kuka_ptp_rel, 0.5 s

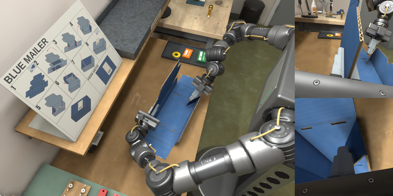R joints 58 34 -86 122 -54 -41 67, 421 -71 60, 29 46 -84, -96 10 -27, 0. L joints 59 42 -99 77 14 53 56, 545 135 147, 3 -100 1, -99 -3 -13, 2. Torso joints 765. Base. Camera 269 705 1073, 29 -52 -80, -87 -50 0

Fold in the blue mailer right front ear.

R: PTP_REL {A1 -2.49, A2 6.25, A3 2.94, A4 -5.81, A5 10.16, A6 8.67, A7 -9.57}
L: GRIP(0.4)
